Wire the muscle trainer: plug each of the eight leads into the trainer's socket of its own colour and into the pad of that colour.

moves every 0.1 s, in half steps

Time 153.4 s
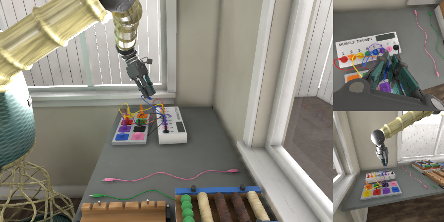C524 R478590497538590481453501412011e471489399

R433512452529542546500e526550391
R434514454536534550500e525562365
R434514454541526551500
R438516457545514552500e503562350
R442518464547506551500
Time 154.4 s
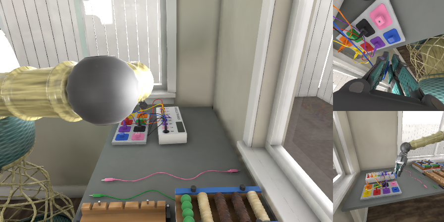C524 R450608478456579542430500428011e475535337

R501596502e507564502
R500568500
R500540500
R500520500
hold
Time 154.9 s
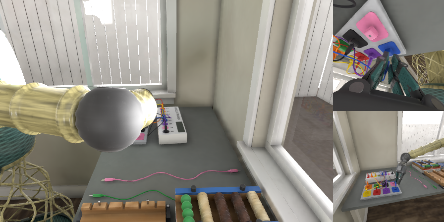C524 R450624478454577545430500429011e476544337

R501500502
hold
hold
hold
R501502502504500501500
R501504504
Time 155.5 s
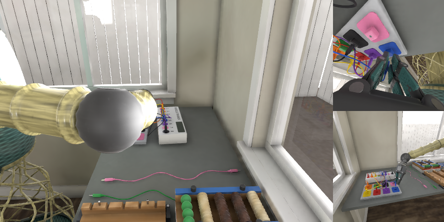C524 R451625478454576546430501429011e476545337

R501506502
R501508502502500499500
R500510500
R500510500
hold
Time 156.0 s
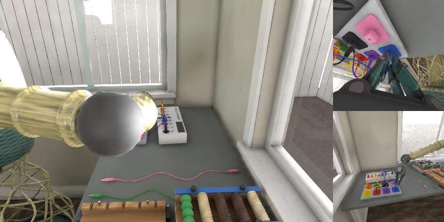C524 R451627479454575547430502429011e476546337

hold
hold
R498506501498500499500
R498512501
R500516500498500499500
R500518500
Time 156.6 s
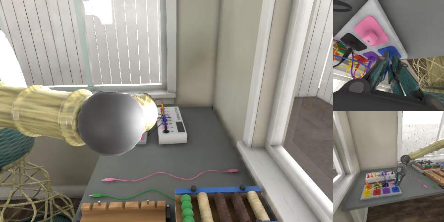C524 R451628479454576546430501429011e477546338

R500520500498500499500
R500522500
R500520500
hold
hold
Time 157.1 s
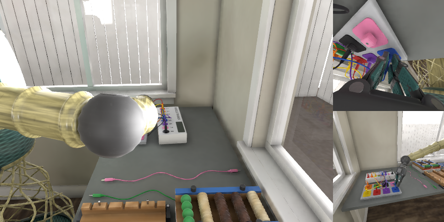C524 R451630479454575547430501429011e477548338

R500514500
R498506501498500499500
R498500501499500498500
R498498501
R500498500500500500500
hold
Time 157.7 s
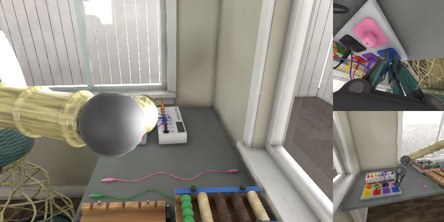C524 R451630479454575547430501429011e477547338

hold
R500498500500500500510
hold
hold
hold
R498498501
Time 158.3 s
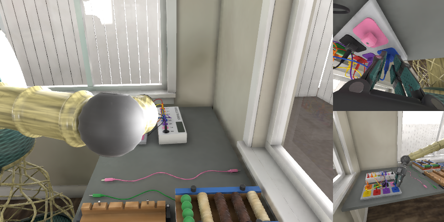C524 R451629478454575547430501429021e477547337

R498482501e498500499
R498460501499500502500e496490495
R500426500e494472491
R500398500498502499515e490448486
R497386490492510494500e482430474
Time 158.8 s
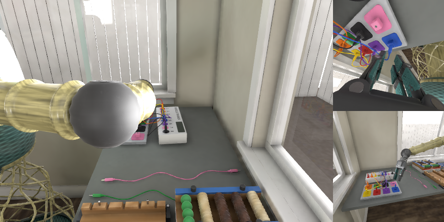C524 R451611478455576546429500430034e475541335

R494386479487520489500
R493408467482530486500
R493434460477538484500
R492456456471542483500e467412486
R490472455466546482500e472414504
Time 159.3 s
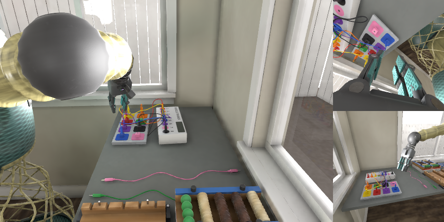C524 R449592468481590539410500457036e467516328

R490484455463548485500e479414522
R488488456459550488500e485414537
R488492456457550493500
R490492455456552498500
R490490457456552499500
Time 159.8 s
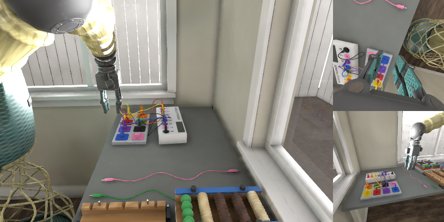C524 R446588455500600507400499504036e462494336

R490492457455552504500e495440564
R493494458455554510500e500456560
R497494459456554514500e502468553
R497498459458554520500e506482544
R497504459459554524500e511498532
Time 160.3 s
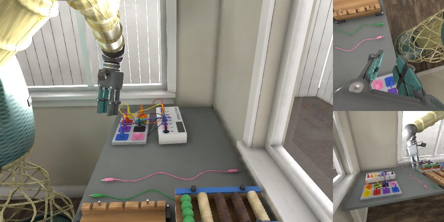C524 R444587443482594472415499553036e461483349

R502510460462552527500e515514519
R505516459465552530500e519530503
R507524457468552534500
R508532454473552536500
R510540452477552537500
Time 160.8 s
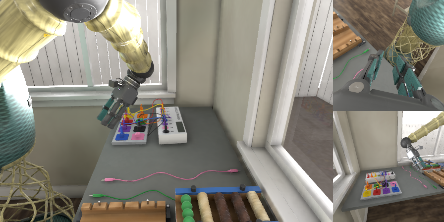C524 R446593431439572466451499587036e465491348

R511550447479550539500e517574448
R512562445484546540500e515586440
R512576445490544538500e511590441
R509590450492536533500e513590455
R506600455495524528500e515584473
